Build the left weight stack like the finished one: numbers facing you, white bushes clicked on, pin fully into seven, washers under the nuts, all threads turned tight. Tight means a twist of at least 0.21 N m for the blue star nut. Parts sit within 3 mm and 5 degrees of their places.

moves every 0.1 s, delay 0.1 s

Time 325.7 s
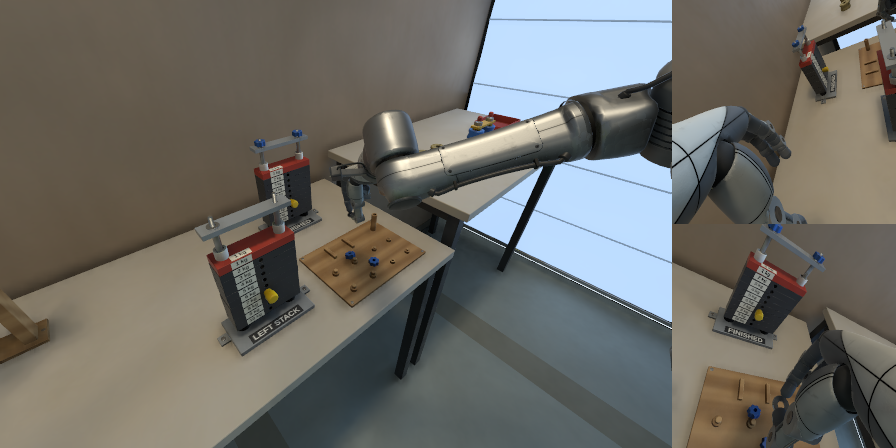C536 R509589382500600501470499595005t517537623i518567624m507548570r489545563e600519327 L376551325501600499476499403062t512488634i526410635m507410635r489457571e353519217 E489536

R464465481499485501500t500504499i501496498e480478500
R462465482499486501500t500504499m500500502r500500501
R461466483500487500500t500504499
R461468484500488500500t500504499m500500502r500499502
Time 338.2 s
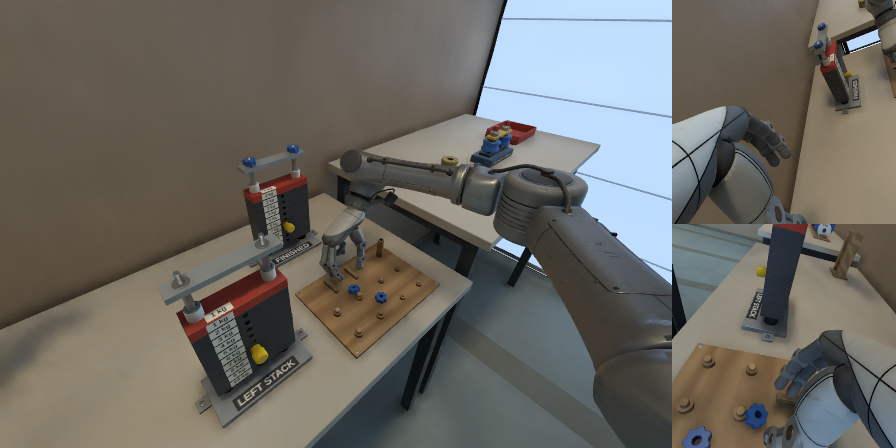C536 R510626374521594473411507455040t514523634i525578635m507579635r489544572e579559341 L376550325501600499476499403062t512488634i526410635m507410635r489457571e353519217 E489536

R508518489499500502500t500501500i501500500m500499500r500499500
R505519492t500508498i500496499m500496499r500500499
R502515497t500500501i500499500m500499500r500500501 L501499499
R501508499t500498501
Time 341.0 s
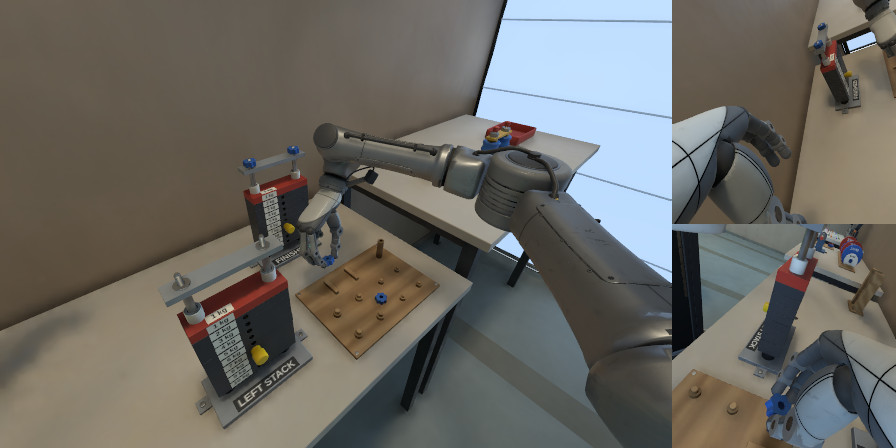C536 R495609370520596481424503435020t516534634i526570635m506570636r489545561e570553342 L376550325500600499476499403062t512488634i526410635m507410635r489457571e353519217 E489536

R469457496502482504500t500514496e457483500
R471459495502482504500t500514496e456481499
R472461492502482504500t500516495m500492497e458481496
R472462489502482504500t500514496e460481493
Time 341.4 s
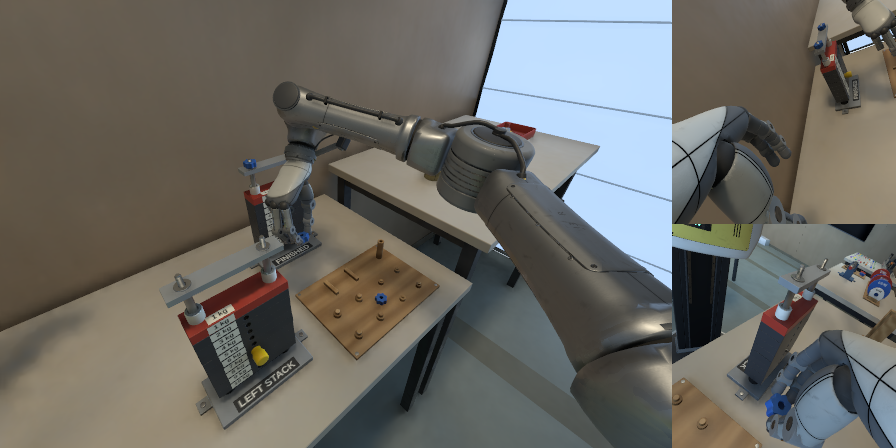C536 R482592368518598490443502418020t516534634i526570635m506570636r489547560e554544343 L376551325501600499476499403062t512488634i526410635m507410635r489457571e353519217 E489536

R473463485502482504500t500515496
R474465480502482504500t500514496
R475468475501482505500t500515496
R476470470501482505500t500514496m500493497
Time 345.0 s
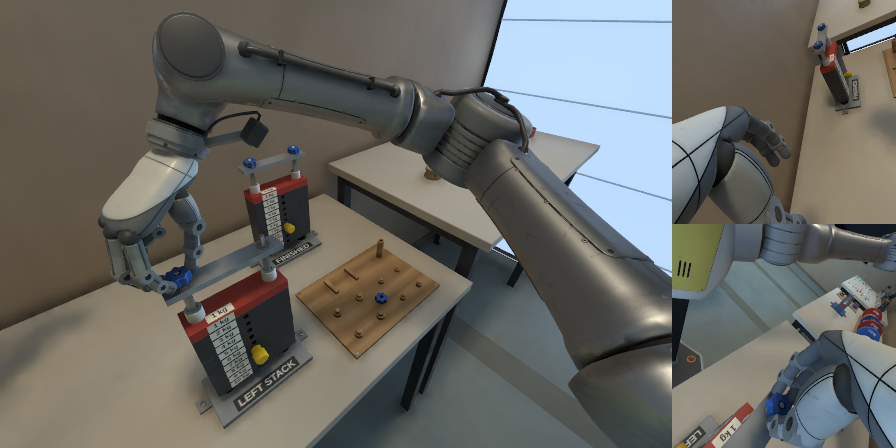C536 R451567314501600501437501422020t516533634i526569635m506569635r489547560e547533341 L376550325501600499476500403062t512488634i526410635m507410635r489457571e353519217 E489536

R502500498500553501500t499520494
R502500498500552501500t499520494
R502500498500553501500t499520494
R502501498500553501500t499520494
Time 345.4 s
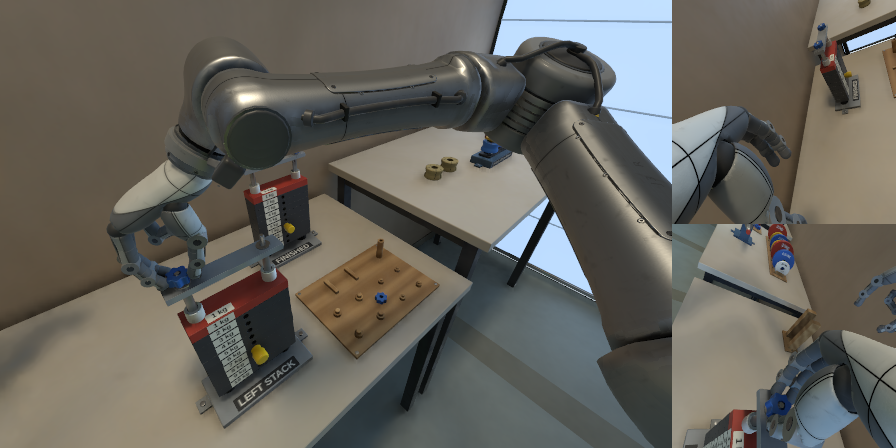C536 R451567314501600501401501487020t516534634i527569635m507569635r489547560e561520338 L376550325501600499476500403062t512488634i526410635m507410635r489457571e353519217 E489536

R501501497500553501500t499520493
R501501497500553501500t499519493i498491497
R501500498501553501500t499519493
R500500498501553500500t499519493e455470482
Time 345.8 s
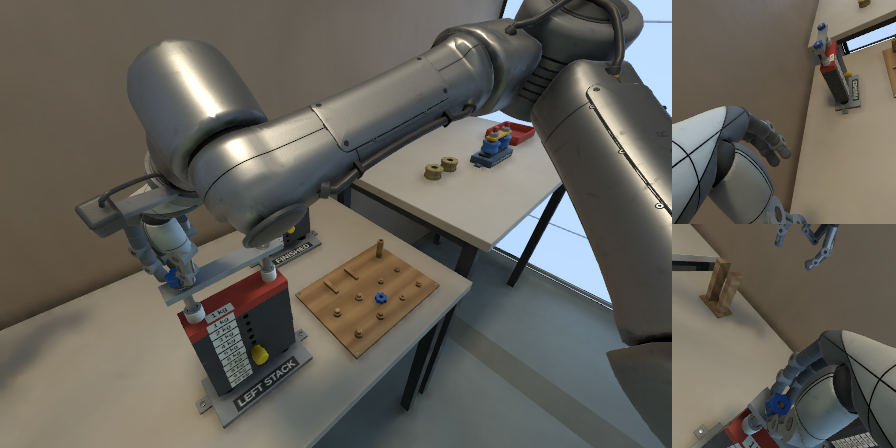C536 R451567314500600499419501558020t516534634i527569635m507570635r489547560e557509334 L376550325501600499476499403062t512488634i526410635m507410635r489457571e353519217 E489536

R500500498501553499500t499519494
R500500498501553499500t499520494e448468471
R500500498501553499500t499520494e449469466
R500500499501554499500t499520494
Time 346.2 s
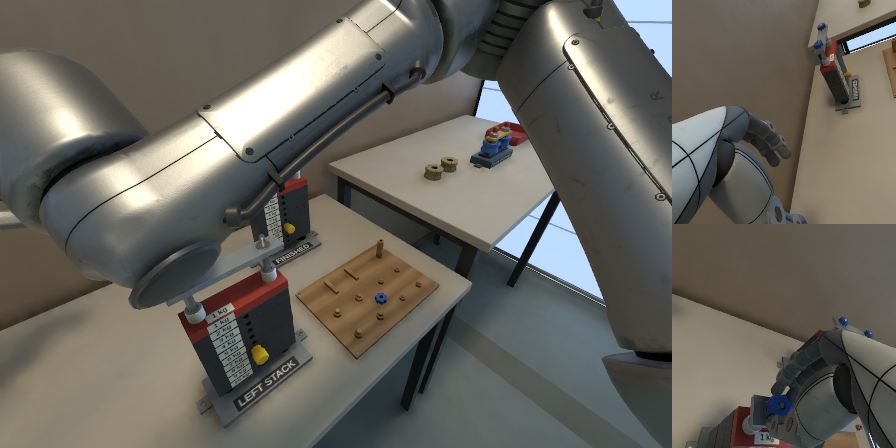C536 R451567314500600499480501598020t516533634i526569635m507569635r489547560e539497325 L376550325500600499476499403062t512488634i526410635m507410635r489457571e353519217 E489536

R500500499500554499500t499520494e453482467
R501500499500553499500t499520494e455477458
R501500499501553499500t499520494e455472447
R500500499501550499500t499520494
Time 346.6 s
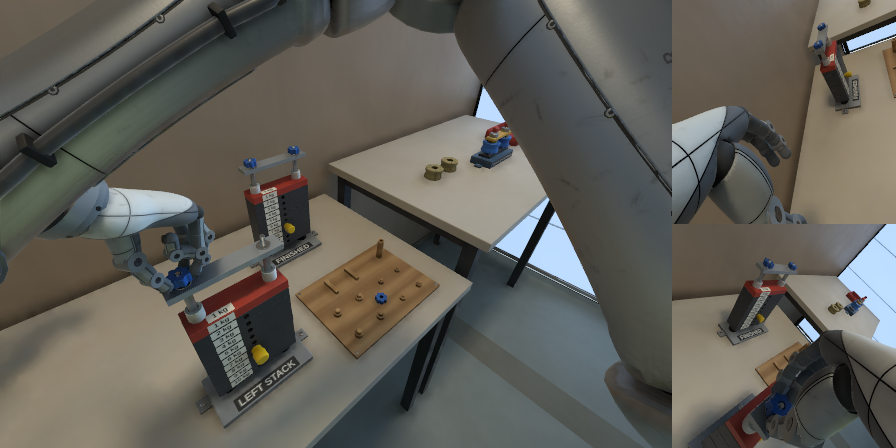C536 R451567314500600499561501579020t516533634i526569635m507569635r489547560e517483305 L376551326501600499476499403062t512488634i526410635m507410635r489457571e353519218 E489536

R501499499501532500500t499520494
Rt499519493
R502500499500502500500t498519493
Rt499520494
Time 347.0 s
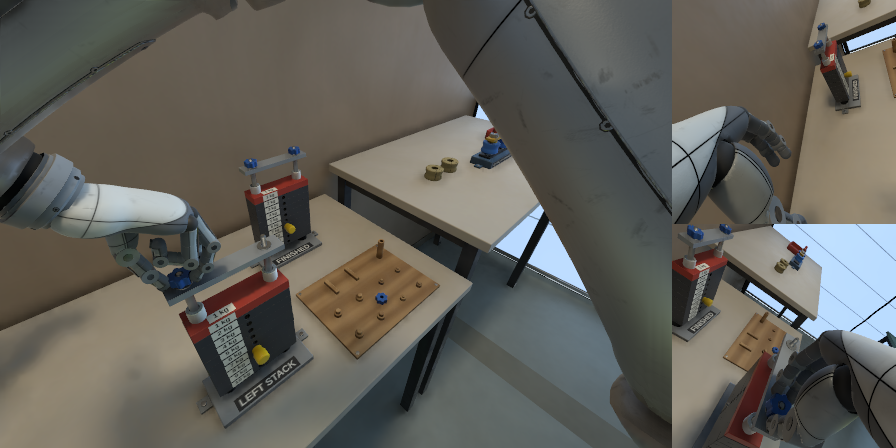C536 R451567314500600500581500559020t516533634i526569635m507569635r489547560e512483300 L377551326501600499476499403062t512488634i526410635m507410635r489457571e353519218 E489536

Rt499515496i498494499m500494498
R502499500500499500500t499505499i499498499m500498499
R503499500500497500500t500499500i500500499m500501500e500498497
R503500500500491500500i501500500e501493492
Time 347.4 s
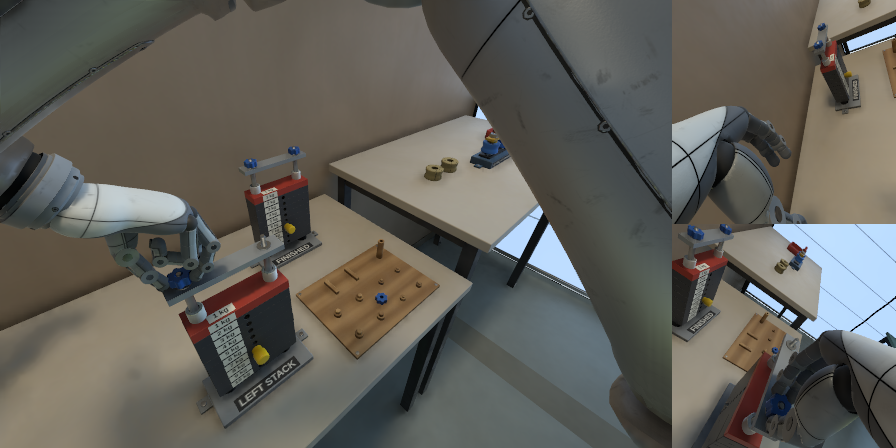C536 R451567314500600499581500559021t515532635i526569635m507570635r489547560e512483300 L377551326501600499476500403062t512488634i526410635m507410635r489457571e353519218 E489536

R502499500500484500500t500500499i500501500m500501500
R502499500500469500500i500502500m500501500
R502499500500456501500t500498500i500503500m500503500
R502499499500448501500t499495500i500505500m500505500r500499503
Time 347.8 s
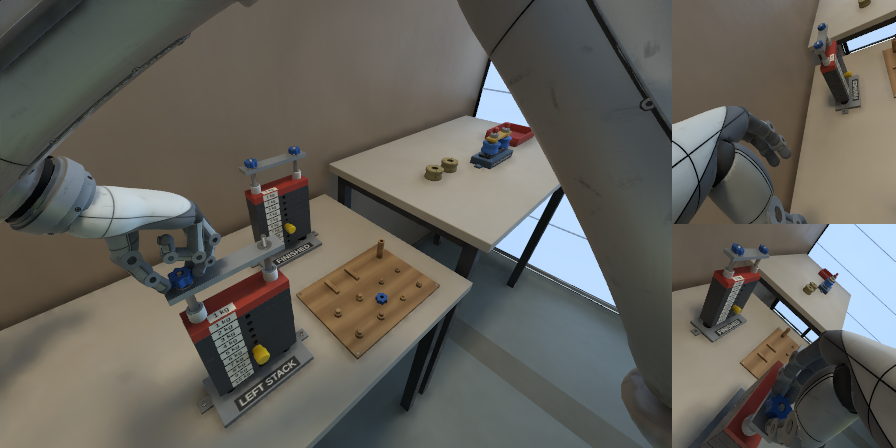C536 R451567314501600499557500582025t515530634i526571635m507571635r489547560e516480300 L377551326501600499476500403062t512488634i526410635m507410635r489457571e354519218 E489536

R502499499500446501500t499495500i500504501r500499505
R501499499500446501500i499502501r500499506
R500499499500447501500t500499500r500499506
R500499498500446501500t500501500r500499505
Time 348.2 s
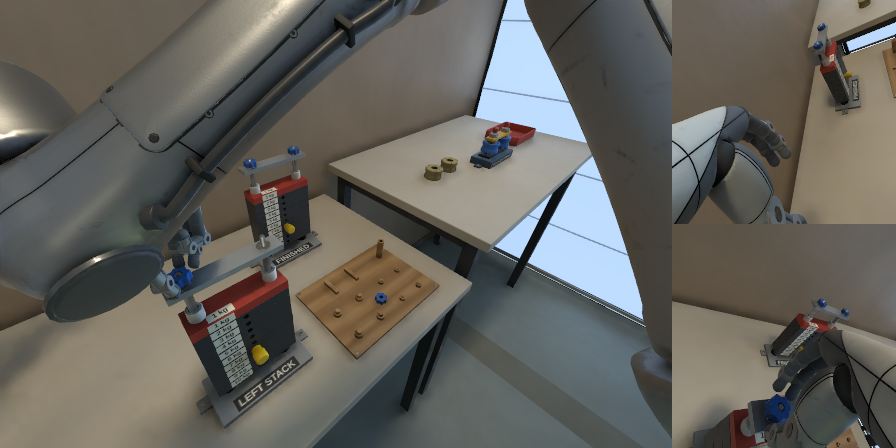C536 R451567314501600500475500597035t514525634i526575636m507576635r489545567e537483314 L376550326501600499476500403062t512488634i526410635m507410635r489457571e353519218 E489536

R501499498499446501500r500498504
R502499499499446501500
R502499500499447501500e543530524
R502499499499447501500
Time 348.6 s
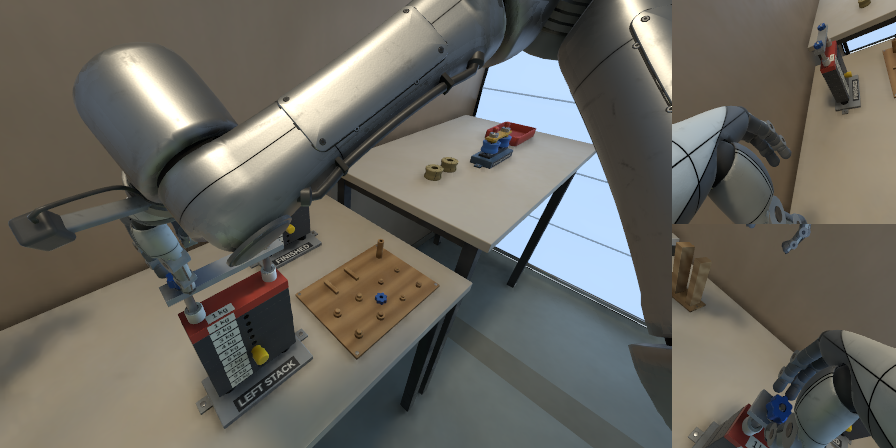C536 R451567314502600500420501560034t514526634i526575636m507576635r489543571e552492324 L376550325501600499476500403062t512488634i526410635m507410635r489457571e353519217 E489536

R501498499499448502500
R500498500499450502500e513530517
R500498500500451501500e502552527
R501499500499450501500
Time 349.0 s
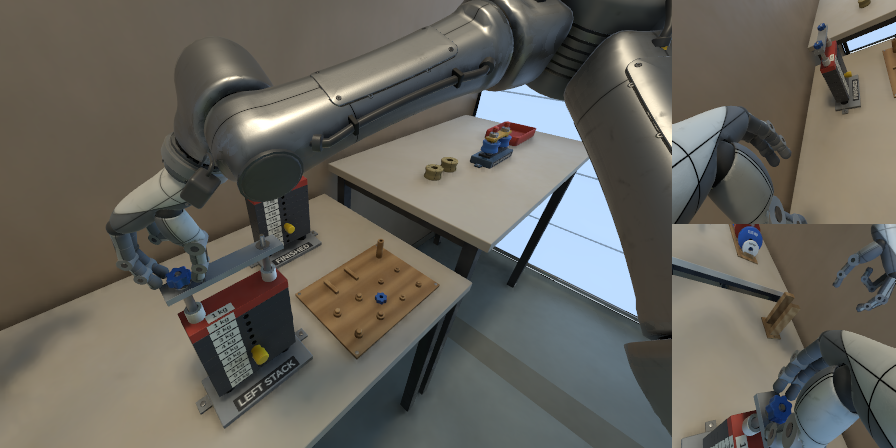C536 R451567314501600501400501492034t514526634i526575636m507576635r489543571e562502330 L376550325501600499476500403062t512488634i526410635m507410635r489457571e353519217 E489536

R502500500499448500500
R502499499499446500500
R501498497499446500500
R501498498499446500500e449530503
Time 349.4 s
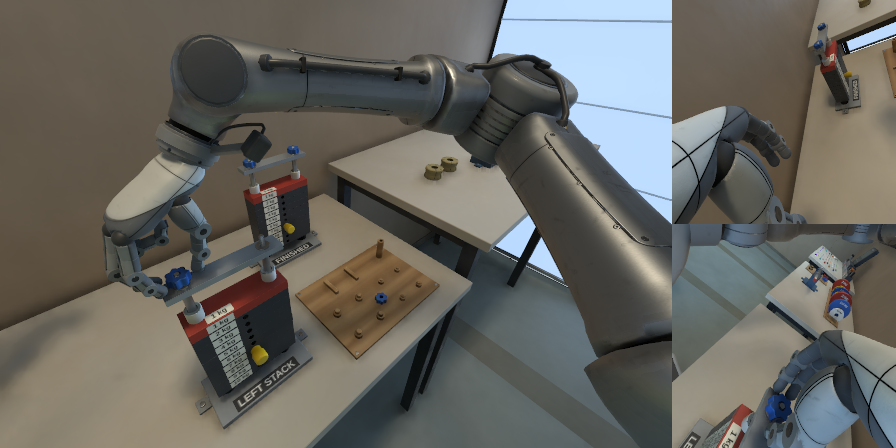C536 R451567314499600501432500426034t514526634i526575636m507576635r489543571e554524339 L376550325500600499476499403062t512488634i526410635m507410635r489457571e353519217 E489536

R501499499500446499500
R502499499500446499500e444506490
R502500499500446499500e446501486
R501499499500446499500e449490481
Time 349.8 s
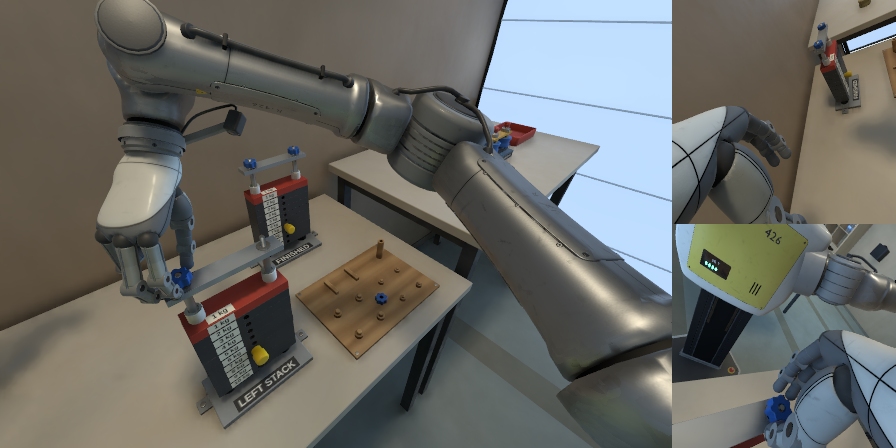C536 R451567314498600500513500401034t514526634i526575636m507576635r489543571e530533337 L376551325501600499476499403062t512488634i526410635m507410635r489457571e353519217 E489536

R501499499501447499500e455474477
R501498499501462499500e470472480
R502498499501483499500
R503499500501496499500
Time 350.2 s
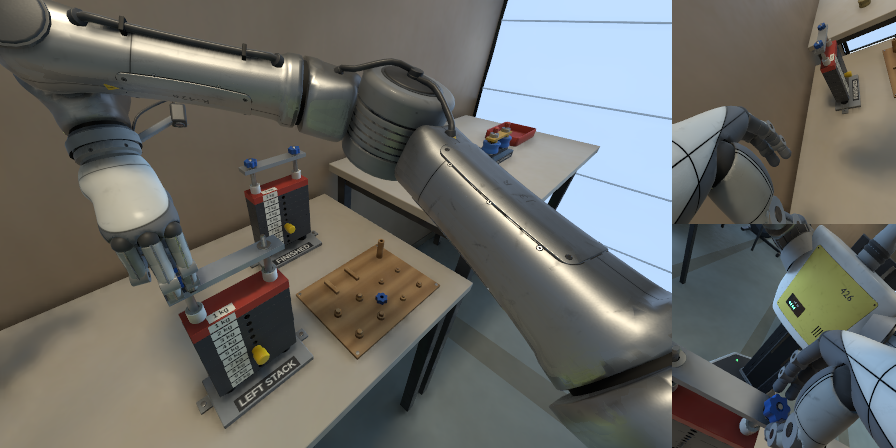C536 R452567314499600499561500421034t514526634i526575636m507576635r489543571e519524331 L377550325501600499476500403062t512488634i526410635m507410635r489457571e354519218 E489536

hold
Rt500501500i500498500m500499500
Rt501504500i500495500m500496500e497497498
R501499498500501500500t501505500i500494500m500495500e498493497
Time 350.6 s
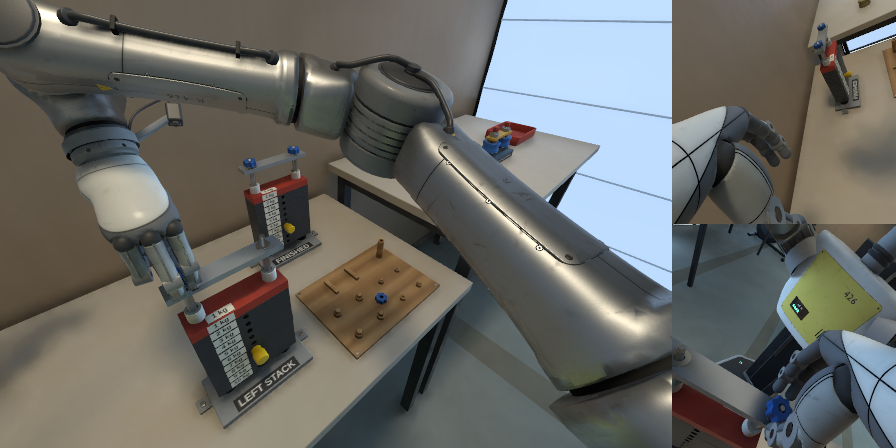C536 R452567314500600500562500421032t515526634i526574636m507575635r489543571e518524331 L377550325500600499476499403062t512488634i526410635m507410635r489457571e353519217 E489536

Rt501505500i500494500m500495500e499492497
R502499499500501500500t500499500i500494500m500495500
R502499499500502500500t500499500i500494500m500495500e499495498
Ri500499500m500495500
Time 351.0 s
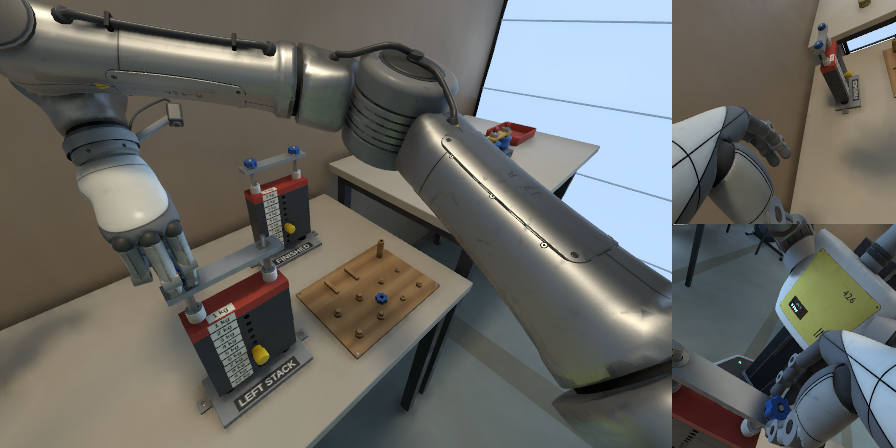C536 R452567314500600499560500420024t515528634i526567636m507568635r489543571e518521330 L377550325501600499476500403062t512488634i526410635m507410635r489457571e353519217 E489536

R501499499500502500500t500503500i500497499m500499500
R501500500500502500500t501512498i499494498m500497498r500500499
R501500500500506500500t502517496i498491497m500494497r500500497
R501499499500511500500t501515496
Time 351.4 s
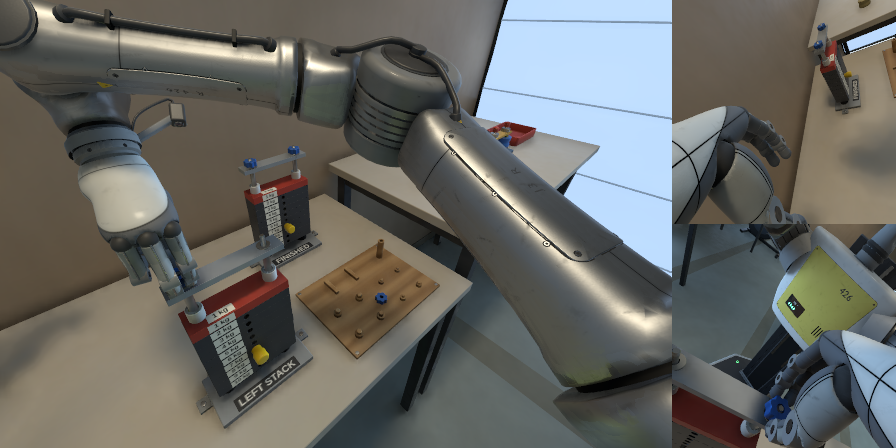C536 R452567314500600499558500418021t515530635i526566636m507567635r489543570e519520330 L377550325501600499476500403062t512488634i526410635m507410635r489457571e353519217 E489536

R501499499501526500500t501515496i498490497m500492497r500500497
R502499499501543501500t501515496r500500497
R502499499500554501500t501515496i499489497m499492497r500500497
R502499499499557501500t501518495i498488497m499492497r500500497e551486509
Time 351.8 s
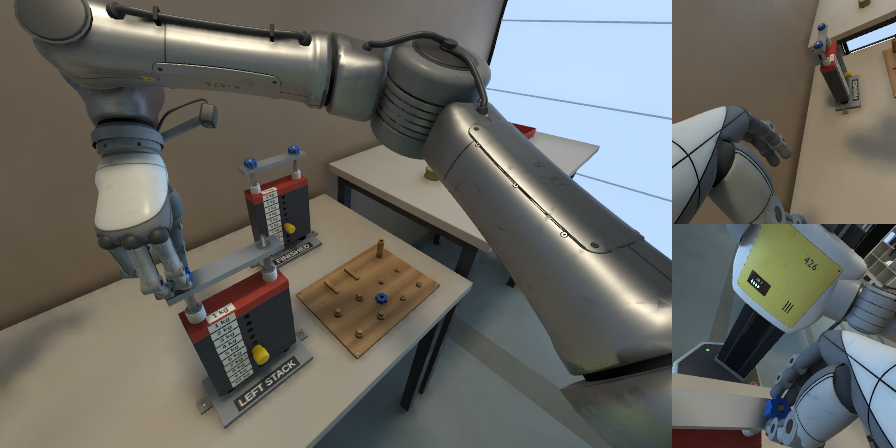C536 R452567314500600501516501401020t515530634i526566636m507567635r489543566e527519333 L377550325501600499476500403062t512488634i526410635m507410635r489457571e353519217 E489536

R501499499499558501500t502520494i498488496m499491496r500501497
R501499499500558501500t502521494i497488496m500490496r500501497e550466493
R502500499500558501500t502521493m500491496e544453481
R501500499500558501500t502521494r500501498
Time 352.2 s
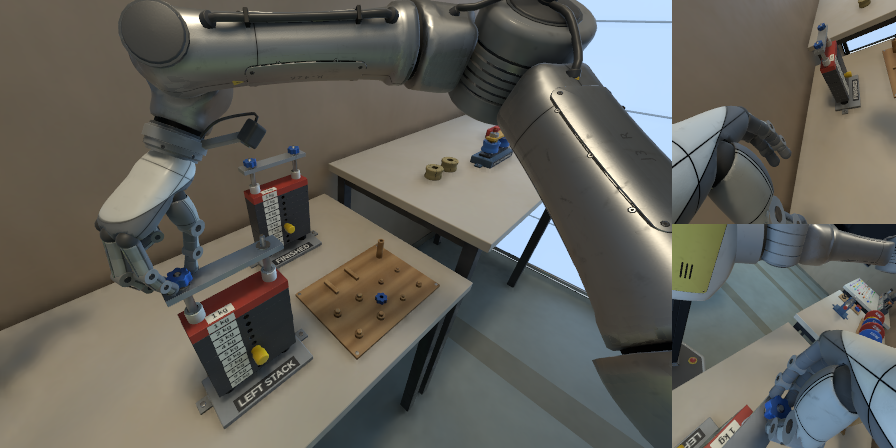C536 R451567314501600501438501422020t515530634i526565636m507566635r489544562e547509333 L376550325501600499476499403062t512488634i526410635m507410635r489457571e353519217 E489536

R501500499501555501500t502521494e513425448
R501500499501552501500t502521494r500501499e491416428
R501500498501549501500t502521494r499502499e467418409
R502500497500546500500t502522494
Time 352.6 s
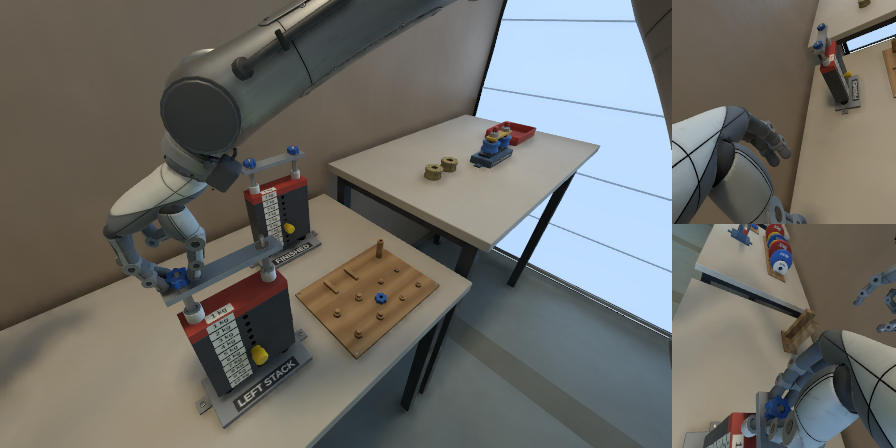C536 R450567314501600500401501487020t515530634i526565636m507566635r489545561e553480314 L376550325501600499476499403062t512488634i526410635m507410635r489457571e353519217 E489536

R502500497500544500500t502522493m500492497
R503499498502541500500t502522493
R503499498503526500500t502522493
R502499499502510500500t502521494
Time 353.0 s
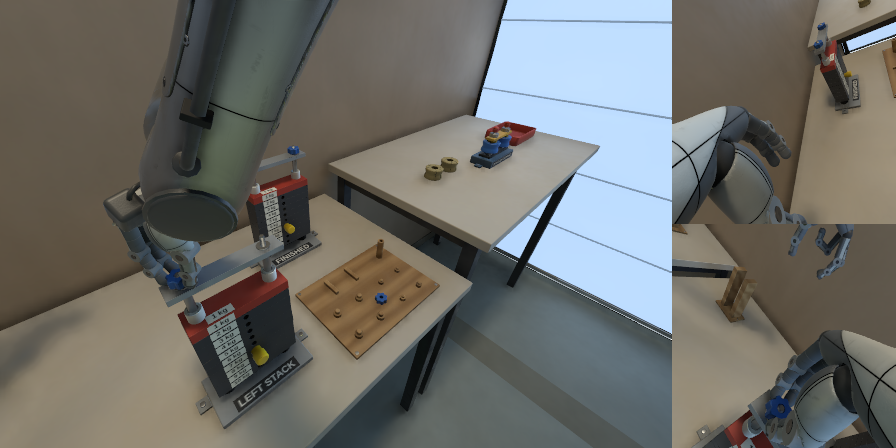C536 R451567315500600500412500547020t515530634i525565636m507567635r488547560e525458263 L376551325501600499476500403062t512488634i526410635m507410635r489457571e354519218 E489536

Rt501521494m499490496
Rt501521493
Rt501519495i498488496m499492497
Rt501518495i498489496
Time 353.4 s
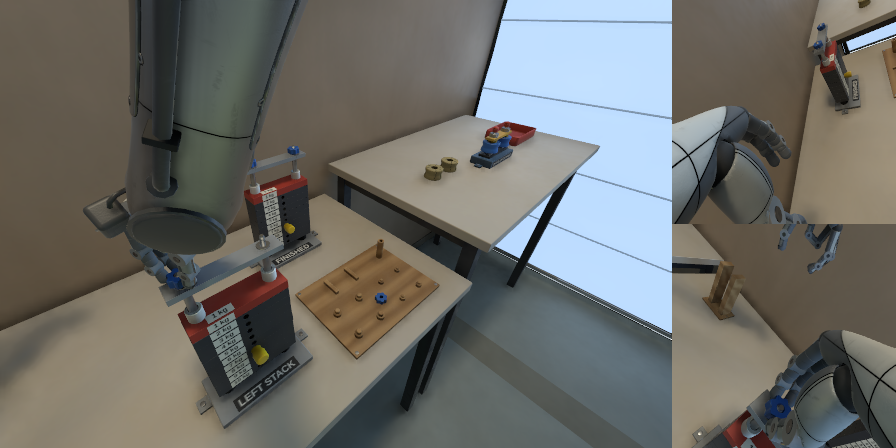C536 R451567314500600500412500548020t515530634i526566636m506566635r488547560e524458261 L377550326500600499476499403062t512488634i526410635m507410635r489457571e353519218 E489536

R502500498t500508498i499495498m500496498
R502500497501498499500t500501500i500501500m501500500
R502500497501493499500t500499500m500501500
R502500497500487500500
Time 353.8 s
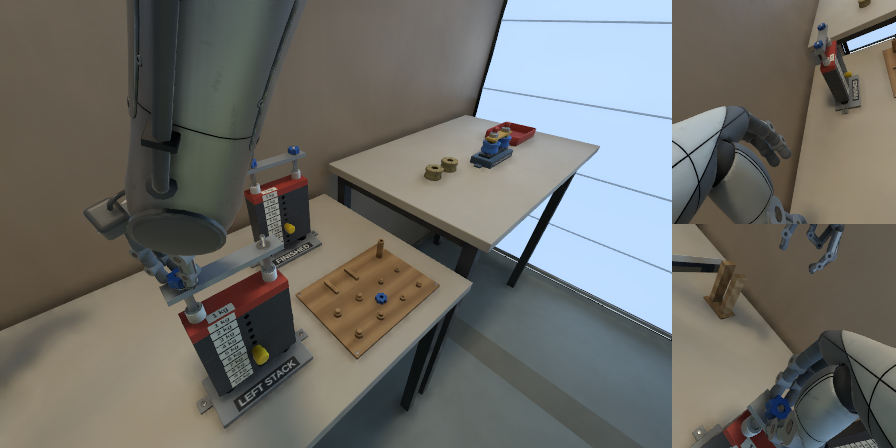C536 R451567314501600501410500544023t515529635i526567636m506568636r488547560e525458262 L376550326501600499476500403062t512488634i526410635m507410635r489457571e353519218 E489536

R502501497499479500500t500499500i500501500m500500499
R502501498499470500500t500498500i500502500m500501500
R502500499500465500500t499495500i500506500m500505500r500499502e569544615
R503498502500464501500i500509499m501507499r500498505e565569616
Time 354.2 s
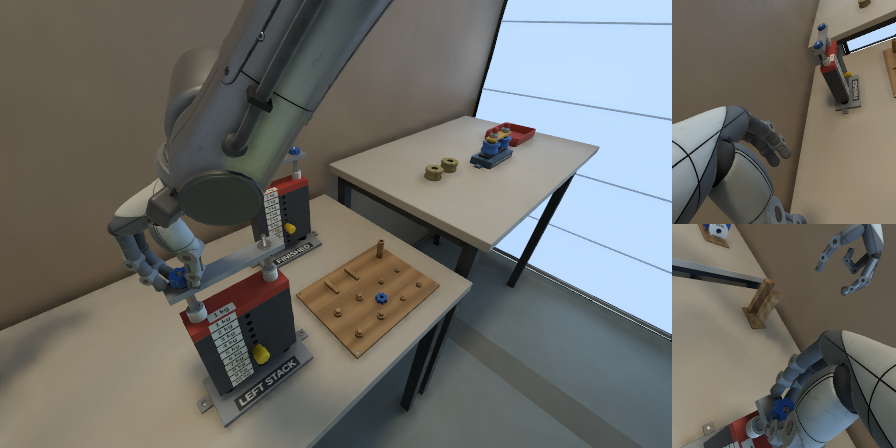C536 R451568313501600501401501514026t515527634i526569636m506570636r488547560e538461283 L377550326501600500476500403062t512488634i526410635m507410635r489457571e353519218 E489536

R502498501499463501500t500498499i500506499m501505499r500499506
R502498500499462501500t500501500r501499506e526584580
R501498499499457500500r501499505e503579560
R501498498499451500500r500498504e484573545
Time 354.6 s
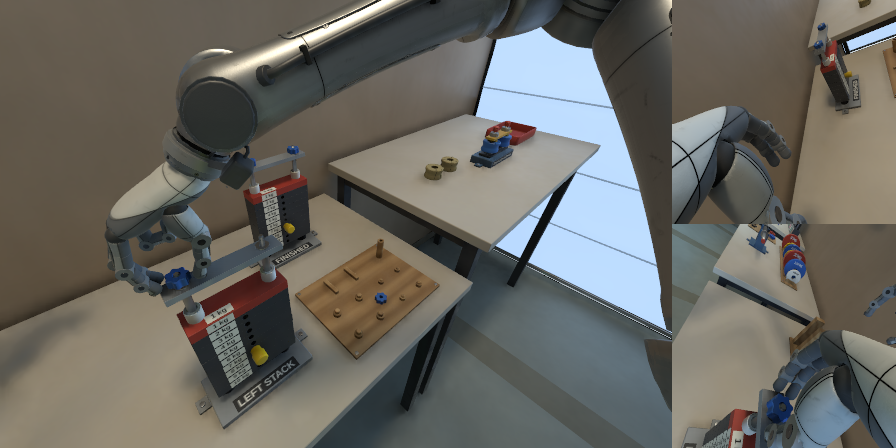C536 R451567314500600502411501454035t514525634i526576635m507576635r489545568e557497327 L376550325500600499476500403062t512488634i526410635m507410635r489457571e353519217 E489536

R501499498498447500500r500499503
R502500498498446500500e458551520
R501500498499446499500
R501499497500447499500e446526500
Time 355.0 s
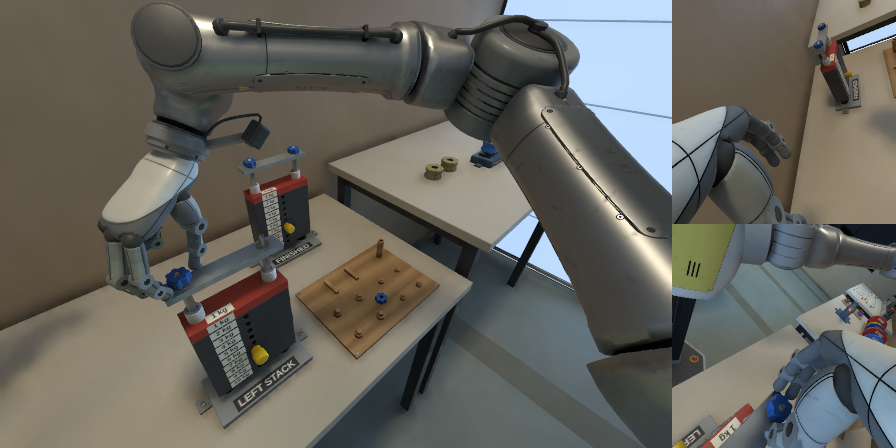C536 R451567314499600501458500409034t514526634i526576635m507576635r489544571e548515336 L376550325500600499476499403062t512488634i526410635m507410635r489457571e353519217 E489536

R501499497500447499500
R501499497500447499500e447507487
R501500498500447499500e450503484
R501499497500450499500e456497482
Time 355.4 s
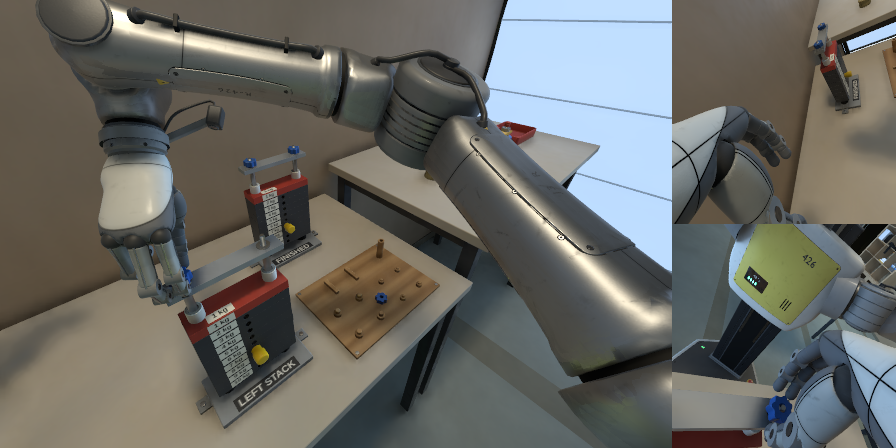C536 R452567314498600500541501409034t514526634i526576635m507576635r489544571e524523333 L376550325500600499476499403062t512488634i526410635m507410635r489457571e353519217 E489536

R501499497500468499500
R501499498501487499500
hold
hold
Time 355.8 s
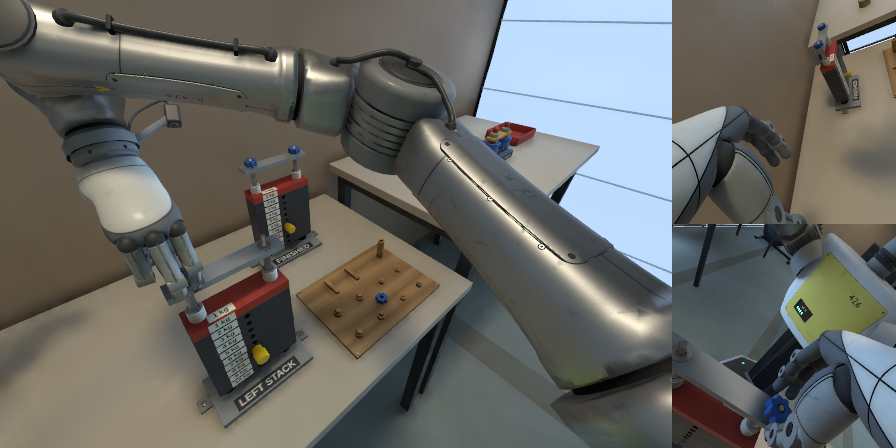C536 R452567314499600499565500424034t514526634i526576635m507576635r489544571e518523331 L377550325501600499476499403062t512488634i526410635m507410635r489457571e353519217 E489536

R501499498500501499500t500503500i500498500m500499501
Rt501506500i500495500m500496501
R501499498500501500500m500495500
R501499499500502500500t500501500i500495500m500494500
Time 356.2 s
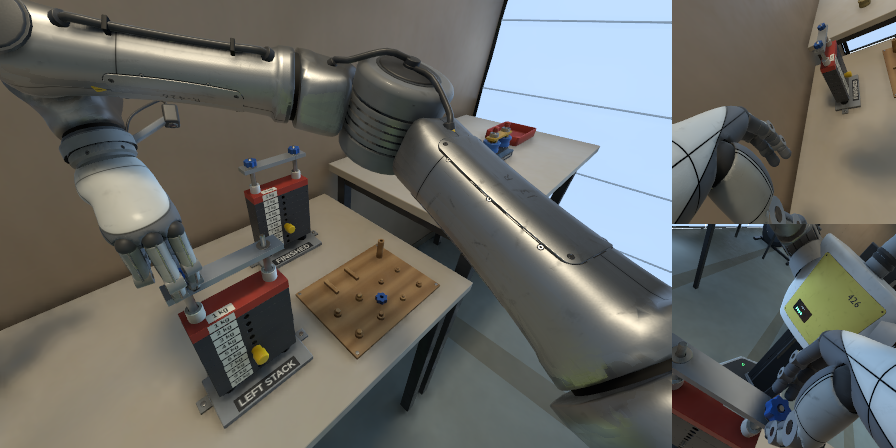C536 R452567314499600499564500423028t515528635i526572635m507573636r489544571e518523330 L377550325501600499476500403062t512488634i526410635m507410635r489457571e353519217 E489536

Ri500495500m500494500
R502499498500502500500t500500499i500495500m500495500
Ri500495500m500494500
R502499499500503501500i500495500m500494500
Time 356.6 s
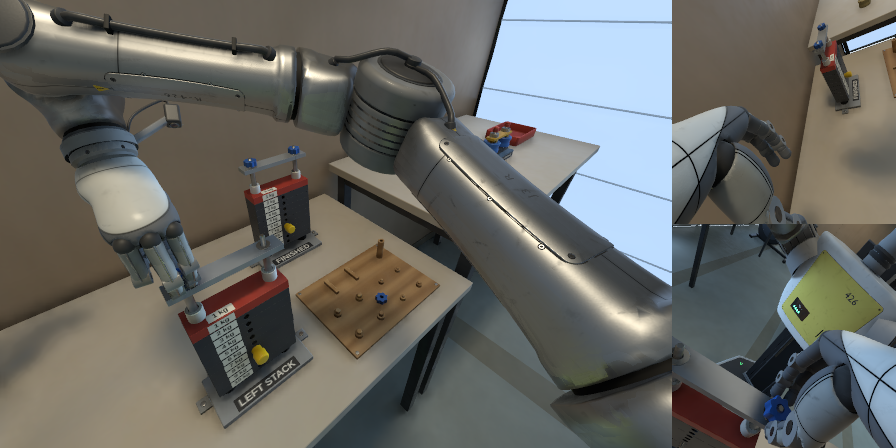C536 R452567313500600499562500422024t515527634i526567635m507567636r489544571e518522330 L377550325501600499476499403062t512488634i526410635m507410635r489457571e353519217 E489536

R501499500500507501500t500503500i499499500m500499500
R501500500500514500500t501511498i499497498m499497497r500500499e507496502
R501500499500531500500t502518495i498493497m499493495r500500497
R501499499500547500500t502521494i498490497m499490495e537489510
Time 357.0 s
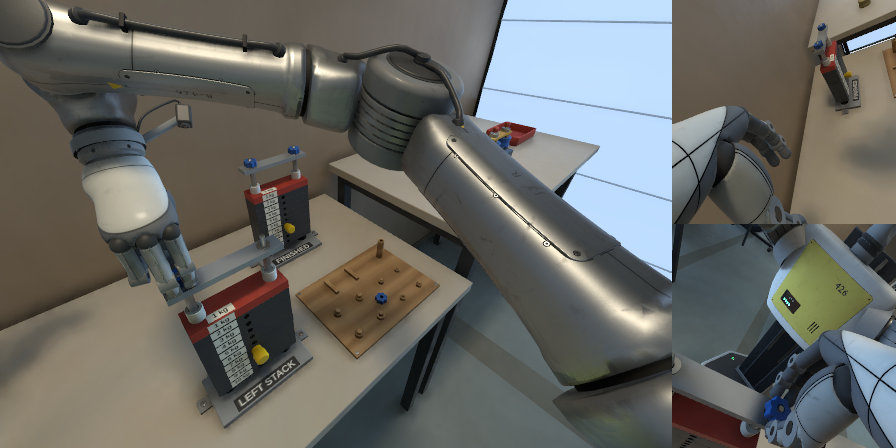C536 R452567314499600500550500413021t515528634i526566635m507566635r489544571e520522331 L377550325501600499476500403062t512488634i526410635m507410635r489457571e353519217 E489536

R502499499500556500500t502520494i498490497r500500497
R502499498500558500500t501520495r500500497e552482507
R502499499500558501500t501520495r500500497
R502499499500558501500t501520495r500500497e550465492
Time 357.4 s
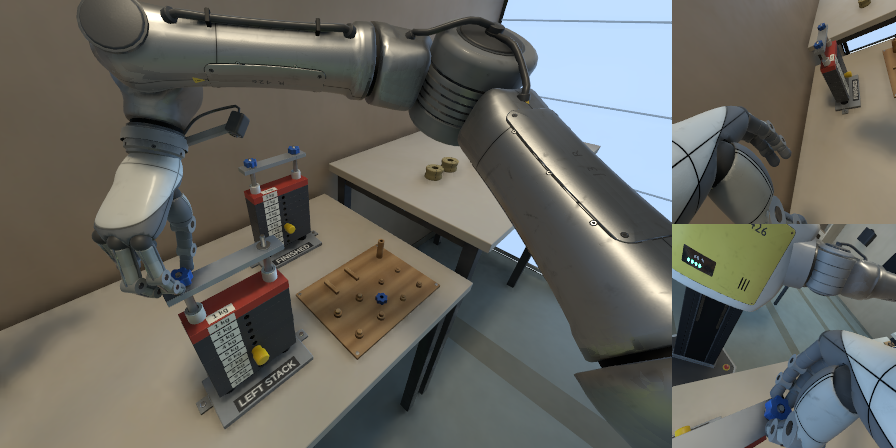C536 R451568313500600501473501404020t515529634i526565635m506565635r489544566e538516335 L377551325501600499476500403062t512488634i526410635m507410635r489457571e353519217 E489536

R502499498500558501500t501520494r500501497e543451479
R502499498500557501500t501520494r500501497e530436464
R502500498500555501500t501520494r500501497
R502500498501552501500t501520494r500501498e491421430
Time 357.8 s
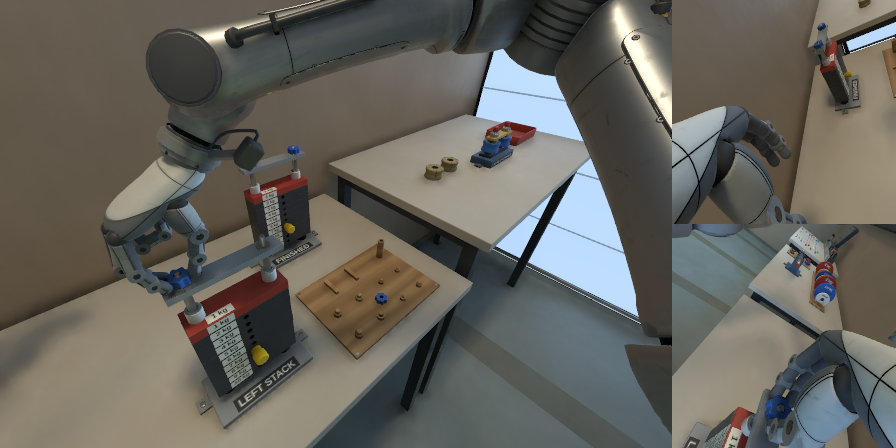C536 R451567314501600501411501454020t515530634i526566635m506565635r489545562e554496326 L376550325501600499476499403062t512488634i526410635m507410635r489457571e353519217 E489536

R502500497501547501500t501520494e469423412
R502500496500542501500t500519494r500502499
R503500496500540500500t500520494m500491497
R503499497502528500500t500520494
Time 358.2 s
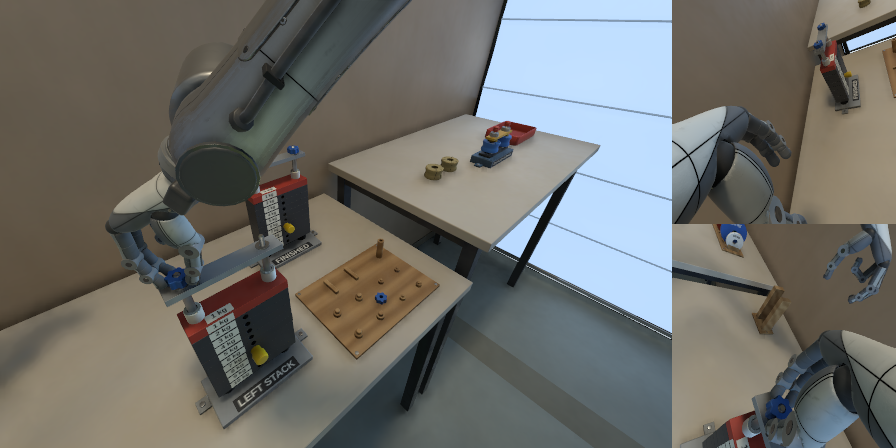C536 R450567314501600499401501517020t515530634i526565635m506565635r489546560e544465293 L376550325501600499476499403062t512488634i526410635m507410635r489457571e353519217 E489536

R503499497502513500500t500519494
Rt500519495
Rt500519494i498489496
Rt499516496i498490497m500491497
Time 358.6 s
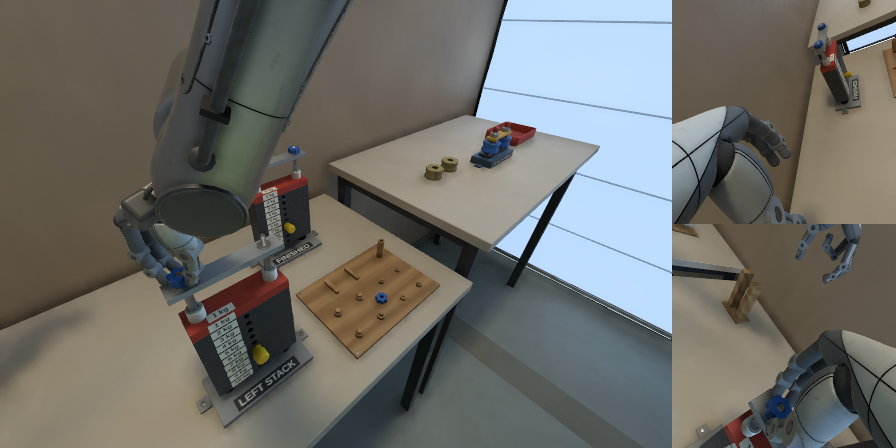C536 R451567314500600500406500535020t515531634i526566636m506566636r489547560e531458270 L377550326501600499476499403062t512488634i526410635m507410635r489457571e353519217 E489536

R501499497501499500500t500506499i499495499m500496499
R502499497501497500500t500499500i500499500m500500499
R502500497500493500500i500501500m500501500
R502500497500487499500t500499500
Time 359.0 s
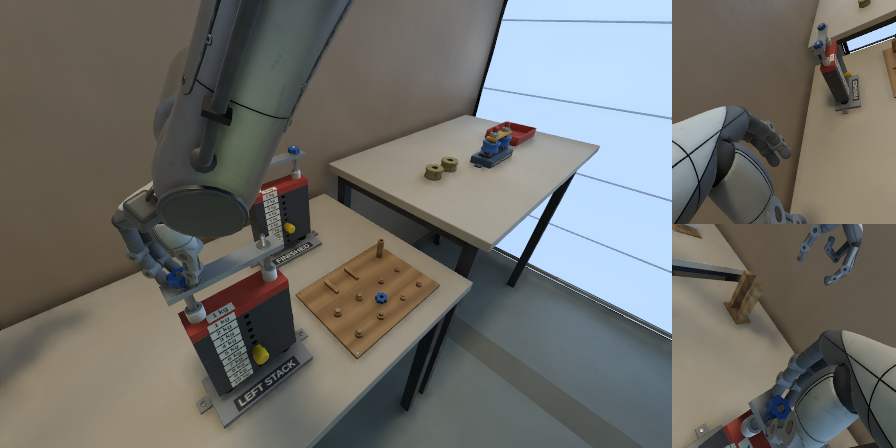C536 R451567314500600501405500530023t515529634i526568636m506568636r489547560e532459273 L377550325501600499476500403062t512488634i526410635m507410635r489457571e353519218 E489536

R501501497500478499500i500501500m500500499
R501501498499470500500t500498500i500502500m500501500e559547604
R502499500499466501500t499495500i500507500m500506499r500499502
R503498502500462501500t499495499i500507499m501508499r500497506e543586599
